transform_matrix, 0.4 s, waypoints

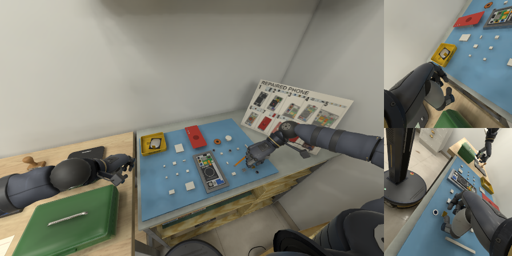R 377 -384 910, -1 5 -100, -7 100 5, 8, tips 18 30 107, 18 63 108, 7 43 74, -10 40 66, -22 39 59. L 439 168 969, 0 0 -100, -90 43 0, 6, tips 18 -32 106, 18 -61 108, 7 -43 74, -10 -40 66, -21 -39 59. Base. Camera 130 -20 1458, 71 -18 -68, -24 -97 0
right matrix: -0.997 -0.071 -0.009 0.377 -0.072 0.996 0.049 -0.384 0.005 0.049 -0.999 0.910; gripper: 0.008; thumb: 0.018 0.030 0.107; index: 0.018 0.063 0.108; middle: 0.007 0.043 0.074; ring: -0.010 0.040 0.066; little: -0.022 0.039 0.059
left matrix: -0.434 -0.901 0.002 0.439 -0.901 0.434 0.000 0.168 0.000 -0.002 -1.000 0.969; gripper: 0.006; thumb: 0.018 -0.032 0.106; index: 0.018 -0.061 0.108; middle: 0.007 -0.043 0.074; ring: -0.010 -0.040 0.066; little: -0.021 -0.039 0.059
base: 0.000 0.000 0.000

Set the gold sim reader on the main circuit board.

right matrix: -0.998 -0.069 -0.007 0.377 -0.069 0.996 0.047 -0.384 0.004 0.048 -0.999 0.898; little: -0.021 0.039 0.059
left matrix: -0.447 -0.894 -0.003 0.440 -0.894 0.447 -0.002 0.168 0.003 0.001 -1.000 0.969; middle: 0.007 -0.044 0.073; ring: -0.010 -0.040 0.065; little: -0.021 -0.039 0.060
